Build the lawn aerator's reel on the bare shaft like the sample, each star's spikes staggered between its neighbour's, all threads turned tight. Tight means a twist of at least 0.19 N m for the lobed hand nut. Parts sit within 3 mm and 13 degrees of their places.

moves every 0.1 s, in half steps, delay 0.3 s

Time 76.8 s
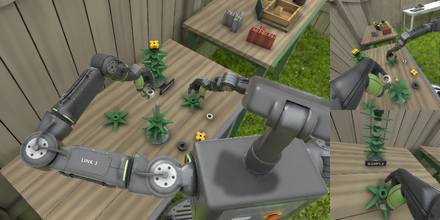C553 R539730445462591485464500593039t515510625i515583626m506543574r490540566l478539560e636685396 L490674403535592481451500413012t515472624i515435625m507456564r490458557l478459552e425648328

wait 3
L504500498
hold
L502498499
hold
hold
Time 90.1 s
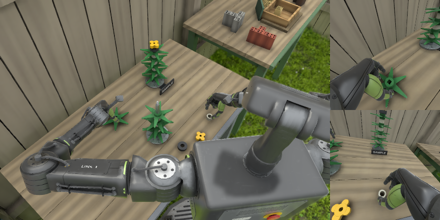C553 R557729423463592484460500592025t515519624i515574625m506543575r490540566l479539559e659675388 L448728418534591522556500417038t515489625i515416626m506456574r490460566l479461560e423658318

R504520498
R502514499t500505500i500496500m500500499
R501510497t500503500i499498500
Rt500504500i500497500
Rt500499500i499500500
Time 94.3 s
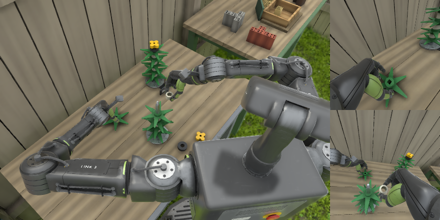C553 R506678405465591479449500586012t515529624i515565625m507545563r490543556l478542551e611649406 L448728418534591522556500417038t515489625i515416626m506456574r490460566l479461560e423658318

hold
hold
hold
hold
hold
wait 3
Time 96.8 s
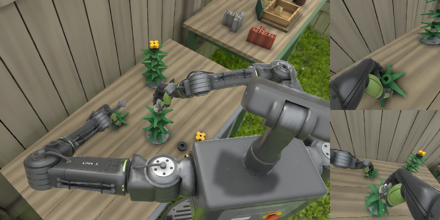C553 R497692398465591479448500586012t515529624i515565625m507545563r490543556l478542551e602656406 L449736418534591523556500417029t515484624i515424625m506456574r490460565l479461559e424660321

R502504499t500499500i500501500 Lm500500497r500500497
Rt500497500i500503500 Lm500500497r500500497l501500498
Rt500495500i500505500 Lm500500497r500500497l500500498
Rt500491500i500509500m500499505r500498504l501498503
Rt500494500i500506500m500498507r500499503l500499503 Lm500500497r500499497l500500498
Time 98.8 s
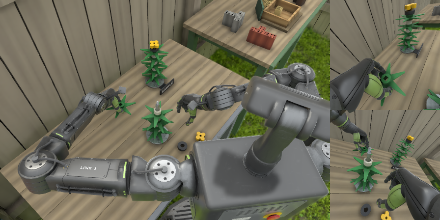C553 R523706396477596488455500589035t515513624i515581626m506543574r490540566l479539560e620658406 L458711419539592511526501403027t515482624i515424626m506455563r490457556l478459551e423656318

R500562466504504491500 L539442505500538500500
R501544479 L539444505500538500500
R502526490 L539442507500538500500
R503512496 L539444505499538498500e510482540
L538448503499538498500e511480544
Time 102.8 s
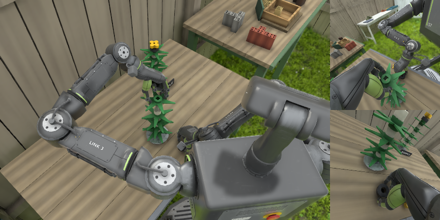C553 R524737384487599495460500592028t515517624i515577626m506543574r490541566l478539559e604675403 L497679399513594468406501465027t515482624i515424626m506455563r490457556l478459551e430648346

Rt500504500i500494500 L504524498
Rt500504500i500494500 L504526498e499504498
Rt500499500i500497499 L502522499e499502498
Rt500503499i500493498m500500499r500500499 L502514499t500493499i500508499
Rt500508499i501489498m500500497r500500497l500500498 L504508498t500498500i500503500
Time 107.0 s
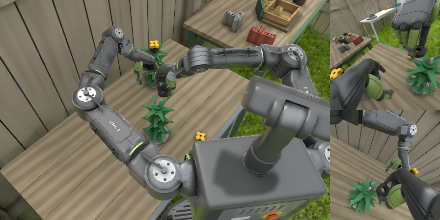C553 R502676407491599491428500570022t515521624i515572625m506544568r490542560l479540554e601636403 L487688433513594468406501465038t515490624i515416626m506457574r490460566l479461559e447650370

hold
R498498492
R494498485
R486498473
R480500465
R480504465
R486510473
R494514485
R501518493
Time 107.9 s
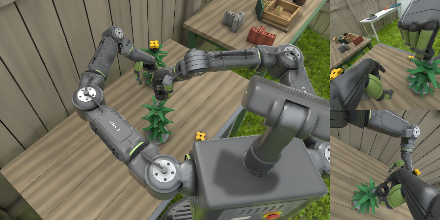C553 R499676402491599491428500570022t515521624i515572625m506544568r490542560l479540554e598635402 L487688433513594468406501465038t515490624i515416626m506457574r490460566l479461559e447650370

R503522496
R504522498
R502518499
R502512499t500504500i500497500
R501508497t500501500i500499500
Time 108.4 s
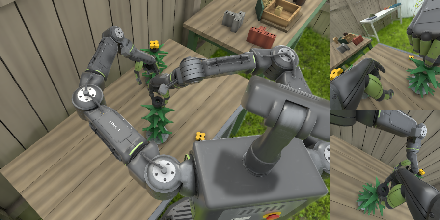C553 R497681398491599491428500570022t515521624i515572625m506544568r490542560l479540554e595638402 L488688433513594468406501465038t515490624i515416626m506457574r490460566l479461559e447650370

R504504498t500499500i500501500
Rt500497500i500503500
Rt500495500i500505500
Rt500492500i500508500m500499503r500500502l500500502
R501498497t500494500m500499505r500498503l500500503
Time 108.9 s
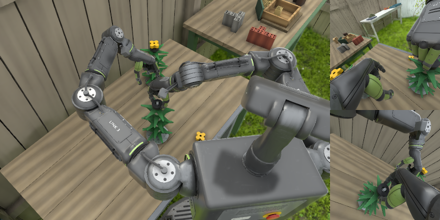C553 R497684398491599491428500570023t515521624i515573626m506544568r490542560l479540554e595639403 L487688433513594468406501465038t515490624i515416626m506457574r490460566l479461559e447650370

Rm500500505r500499504
Rr500499503
R504496498m500500502l500500502
R504488500r500500502 L494498497
R509480504 L483498493
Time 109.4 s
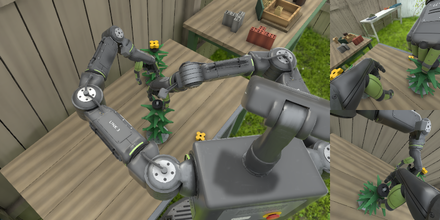C553 R497684398491599491428500570035t515513624i515581626m506543572r490540563l479540557e595639403 L487688433513594468406501465038t515490624i515416626m506457574r490460566l479461559e447650370

R524474519l500499501 L464496487
R542476537498498501500t500505500i500495500 L448496482
R562500551495490503500t500504500i500496500e572516512 L432498477
R575528554493484504500t500504500i500496500l501500500 L424498474
R581554539491478505500t500503500i500496500 L426496475498500501500
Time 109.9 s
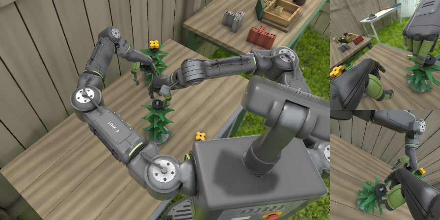C553 R499681400491599491428500570035t515512624i515581626m506543574r490540566l478540559e597638403 L483687432513594468406501465038t515490624i515416626m506457574r490460566l479461559e446650368

R580572515488474506500t501508499i501492499m500500498r500500498l501500498 L440496479e493492490
R574580491488472506500t500501500i500500499m500500501r500500501l501500500 L460498484e496492497
R570582475488472506500i500502500m500500501r500500501l500500501 L477496490
R567582463488472506500r500500501l500500501 L490498494
R565582460489474506500t500498500 L498498496
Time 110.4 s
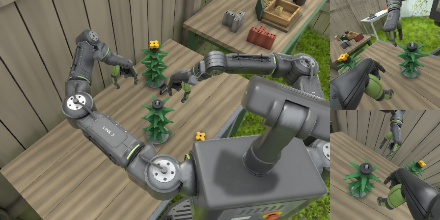C553 R520693411489597481417502555023t515520624i516572625m506543573r490540565l479539559e625654405 L463688426513594468406501465038t515490624i515416626m506457574r490460566l479461559e440650363

R564580458490474507500e562554472
R561578457489474506500
R549570464491480505500
R535560473493486504500
R521542484496490502500
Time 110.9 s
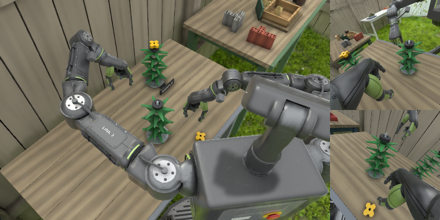C553 R535713402490595469406501535027t515518624i515576626m506543574r490540566l479539560e639667400 L461688425513594468406501465038t515490624i515416626m506457574r490460566l479461559e440650362

R511526494498496501500
R504512498
hold
hold
hold
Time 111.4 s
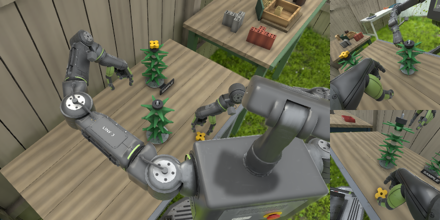C553 R544728396491593463403500523028t515517624i515576626m506543574r490540566l479539560e646677395 L461688425513594468406501465038t515490624i515416626m506457574r490460566l479461559e440650362

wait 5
R503504496
R504512498500502500500
R504522498
R502526499502502499500
R502524499502502499500
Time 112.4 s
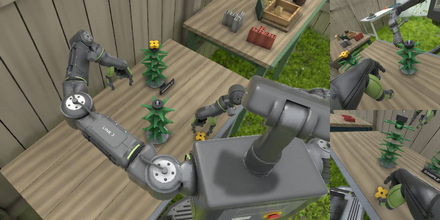C553 R544730396491593463403500524028t515517624i515576626m506543574r490540566l479539560e646677395 L461688425513594468406501465038t515490624i515416626m506457574r490460566l479461559e440650362

R502520499t500501500i500499500
R501514497t500506499i500494499m500500499r500500499l500500499
R501508497t500501500i500499500m500501500r499500500l501500500
R502502499t500505500i500496500m500500499r500500499l500500499
Rt500499500i500501500m500500501r500500501l500500501
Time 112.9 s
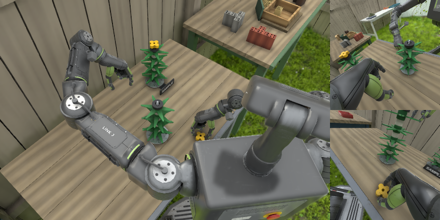C553 R544736396491593464403500525027t515518624i515576625m506543574r490540566l479539560e646680394 L461688425513594468406501465038t515490624i515416626m506457574r490460566l479461559e440650362

hold
Rt500504500i500495500
Rt500504500i500496500
Ri500496500
Rt500503500i500496500
Rt500503500
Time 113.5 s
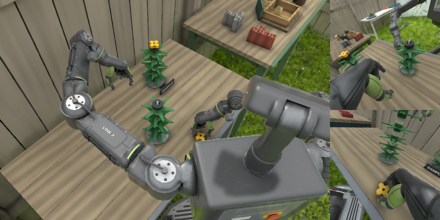C553 R544737396491593464403500525020t515522624i515571625m506543575r490540567l479539560e645681394 L461688425513594468406501465038t515490624i515416626m506457574r490460566l479461559e440650362

Rt500499500i499500500
Rt500503499i500496499m500500499r500500499l500500499
Rt500508498i501492498m500500497r500500497l501500497
hold
Rt500509498i501492498m500500497r500500497l501501497
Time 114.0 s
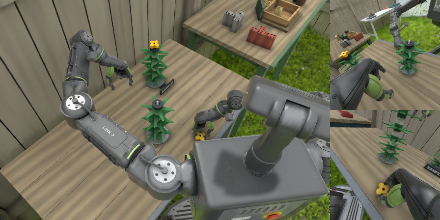C553 R544737396491593464403500525017t515524624i515568625m506543575r490540566l479539560e645681394 L461688425513594468406501465038t515490624i515416626m506457574r490460566l479461559e440650362

Rm500500497r500500497l501500497
Rm500500497r500500497
Rt501508499m500500497r500500497l500500498
R504494498
R504484498m500500497r500501497l500500498
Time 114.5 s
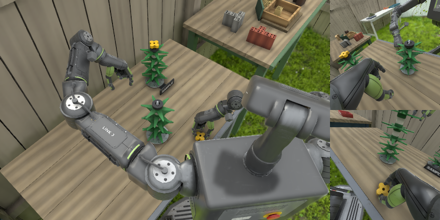C553 R544737396491593464403500525015t515526624i515567625m506544570r490540562l479539556e645681394 L461688425513594468406501465038t515490624i515416626m506457574r490460566l479461559e440650362

R502470499t501507499i501494499m500500497l500501498
R501458497t501503499i500497499
R496442500m500501499r500502500l500501500e497466513
R484422504m500501501r500501501l500500501
R473406505m500500502
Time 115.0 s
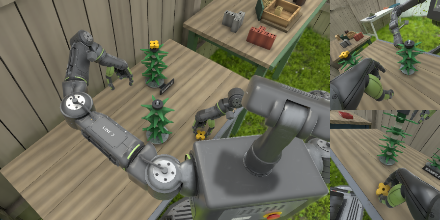C553 R544732396491593464403500525015t515526624i515567625m506544566r490541558l479540553e646679394 L461688425513594468406501465038t515490624i515416626m506457574r490460566l479461559e440650362

R467398506
R463394508
R462392509e458444524
R462394509e455442521
R458396510e451444519
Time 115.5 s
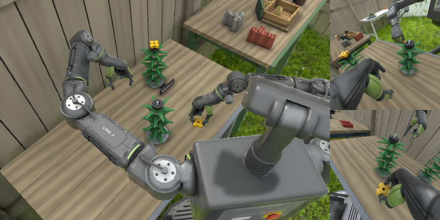C553 R538709397491593464403500525016t515525624i515568625m507544567r490542559l478540553e642669399 L461688425513594468406501465038t515490624i515416626m506457574r490460566l479461559e440650362

R450402512501498502500e439448516
R438410514
R423424517
R412448521
R412474521500500500500
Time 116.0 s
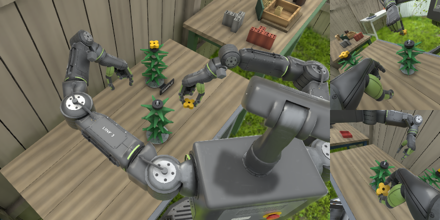C553 R525682401491593464403500524016t515525624i515568625m507544567r490542559l478540553e629654404 L461688425512594468406501465038t515490624i515416626m506457574r490460566l479461559e440650362

R422494518
R442506514t499505499i501495499e435500496
R466508509501500502500t499506499i501494499m500500499e460502496
R484504504t500505499i501495499m500501499r499500499e480498497
R496502500t500503500i500496500r499500500e490500498
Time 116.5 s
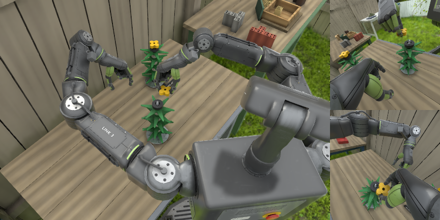C553 R501674407492593463403501524016t515525624i515568625m507544567r490542559l478540553e602647405 L460688425513594468406501465038t515490624i515416626m506457574r490460566l479461559e440650362

Rm500500501
Rt501503500r500500501l501500501
Ri501496499
hold
hold
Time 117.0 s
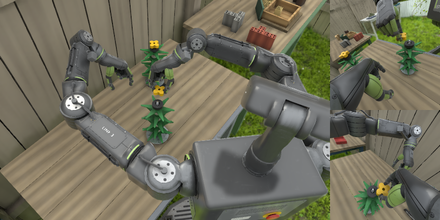C553 R498674407491593464403500524016t514525624i515568625m507544566r490542559l478540553e599647405 L461688425513594468406501465038t515490624i515416626m506457574r490460566l479461559e440650362

R504498498
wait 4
R503498496
R501498493
R502498490
R500500487
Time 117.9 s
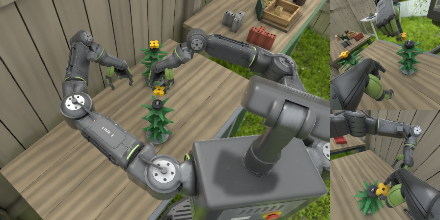C553 R498675407491593464403500524016t515525624i515567625m507544567r490542560l479540554e599647405 L461688425513594468406501465038t515490624i515416626m506457574r490460566l479461559e440650362

R500500487
R500500487
R501498488
R501498488
R501500488
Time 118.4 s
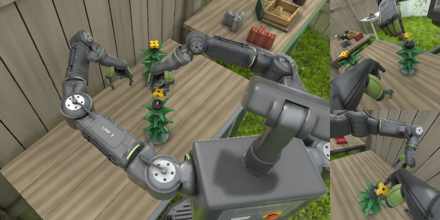C553 R498675405491593464403500524016t515525624i515567625m507544567r490542560l479540554e599647405 L461688425513594468406501465038t515490624i515416626m506457574r490460566l479461559e440650362

R501500488
R501500488
R500500487
R500500487
R500500487
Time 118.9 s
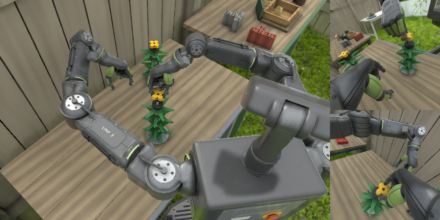C553 R497675402491593464403500524016t515525624i515567625m507544567r490542560l479540554e599647405 L461688425513594468406501465038t515490624i515416626m506457574r490460566l479461559e440650362

R501500488
R503502492
R503502496
R503502496
R503504496
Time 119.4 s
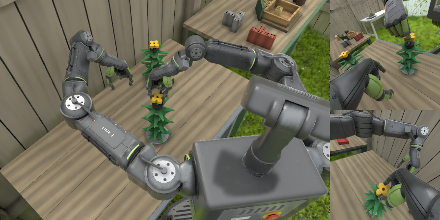C553 R497676399491593464403500524016t515525624i515567625m507544567r490542560l479540554e599647405 L461688425513594468406501465038t515490624i515416626m506457574r490460566l479461559e440650362

R504504498
R502504499
R502502499
R503502496
R504504498
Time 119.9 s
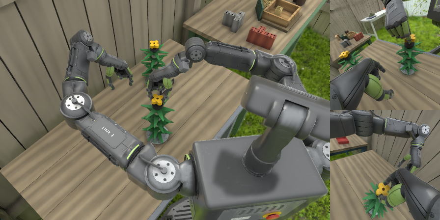C553 R497678399491593464403500524016t515525624i515567625m507544567r490542560l479540554e600648405 L461688425513594468406501465038t515490624i515416626m506457574r490460566l479461559e440650362

R502504499
R502502499
R504498498t500507498
hold
Rt500506499i500496499m500500499r500500499l500500499
hold
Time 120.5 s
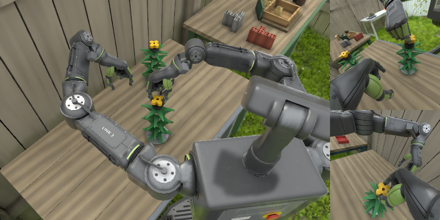C553 R497679399491593464403500524016t516525624i516567625m507544567r490542560l479540554e600649405 L461687425513594468406501465038t515490624i515416626m506457574r490460566l479461559e440650362

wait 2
R502498499500506500500t500504499i500497500
R502498499500520500500m500500501r500500501l500500501
R504500498500530500500
R505500497500534500500t501507499i500496499
R505500497500536500500t501505499i500497499l501500500
R504500498502536499500t501506499i500496499
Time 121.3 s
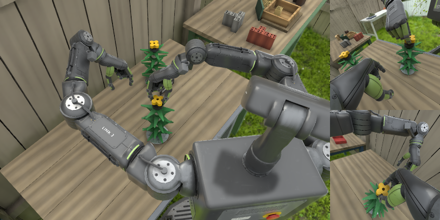C553 R497679399489593464405500530016t515525624i515567625m507544566r490541559l478540554e601648405 L461688425513594468406501465038t515490624i515416626m506457574r490460566l479461559e440650362

R504498498502536499500t500505499i500497499
R505498497500536500500t500506499i500496499r500500499
R505500497500536500500t500505499i500497499m500500499l500500499
R504500498500534500500t501504499m499500500
R503500496500534500500l501500500
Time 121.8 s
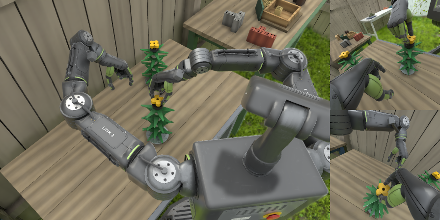C553 R497679399477593471421500561016t515525624i515567625m507544567r490541560l479540554e605638404 L461687425513594468406501465038t515490624i515416626m506457574r490460566l479461559e440650362

R504498495500536500500t500506499
R503498496500536500500t500507499i500496500
R503500496500536500500t500506499m501501499r500501499l500501499
R503500496500534500500t501505499i500497500m501500499
R504500498500534500500t501506499i500496499
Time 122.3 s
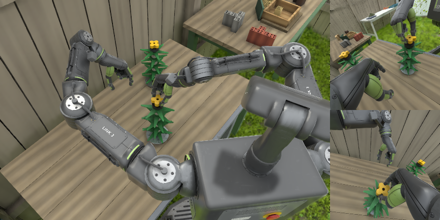C553 R497679399469593478442500582016t515525624i515567625m506544567r490541559l479540554e603634403 L461688425513594468406501465038t515490624i515416626m506457574r490460566l479461559e440650363

R504500498500530500500t502507499i501495499
Rt502509498m500500499
R502500499499504498500t501510498i501494498m500501498r500500499l500500499
Rt501511498i500493498r500501498
Rt501510498
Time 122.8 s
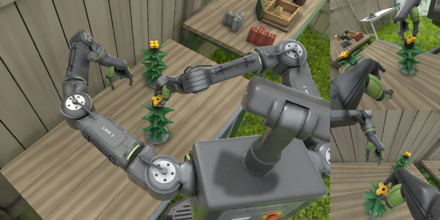C553 R497679399464593489470500595016t515525624i515566625m507544566r490542558l479541553e597629400 L461688425513594468406501465038t515490624i515416626m506457574r490460566l479461559e440650363

R502498499502500499500t500506499i500496499r500500499
R499498503503500496500t500501500i501499500m500500501r500499501
R498498505503500492500t500498500i501502500l500500501
R497498506503500492500t500497500i500505501
R497498506503500492500t500501499i500502500
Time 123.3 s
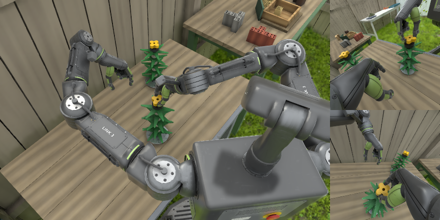C553 R497679399464593490472500596016t515525624i515566625m507545564r490543557l478541552e596629400 L461688425513594468406501465038t515490624i515416626m506457574r490460566l479461559e440650363

R498498505503500492500t500501499i500503500
R496498505503498492500t500496500i500508500m500499502r500500502l500500501
R491498505503492492500t501496500i500509500m500499505r500498503l501499504
R485498506503488492500t501494500i500510500m500500506r500497504l500499503
R479498504503488494500m499500506r500498504l500500503
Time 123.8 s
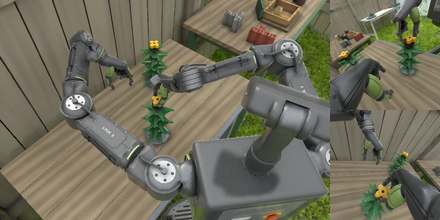C553 R496679401472596492472500596026t515517624i516570625m507545565r490542558l478541553e592627398 L461688425513594468406501465038t515490624i515416626m506457574r490460566l479461559e440650363

R474498507503488494500t502496500i499506500m499500504r500500502l500500502
R471498513503488494500m500499503r500500502
R473498518503488494500t503500500i499504500r500501503l501499503
R481498524503488494500t503503500i500502500m500500501r500500502l501499502e476502492
R489498526505488493500t501505501r500500502
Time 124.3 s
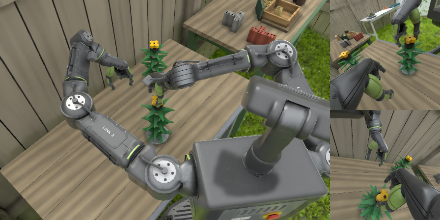C553 R492679403480598492463500593044t513504624i515582625m506544573r490540563l478540557e586628397 L461688425513594468406501465038t515490624i515416626m506457574r490460566l479461559e440650363

R499496528505488493500t499507501r500500501
R508498525503488494500t498508501
R517498520505488493500t496507500
R523500513505488493500t495505500
R527500504505488493500t493502500
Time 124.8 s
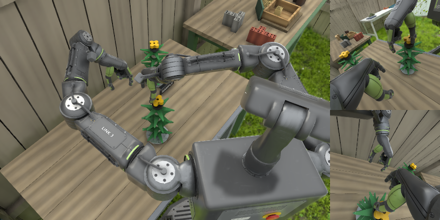C553 R487679409488599494452500588045t520505625i515585625m506544574r490540566l479539559e583629396 L460688425513594468406501465038t515490624i515416626m506457574r490460566l479461559e440650363

R529500496505488493500t492499500
R527500486505486493500t493496499
R522500477505486493500t495494499
R517498471505488493500t497492499
R508498467503488494500t499491500
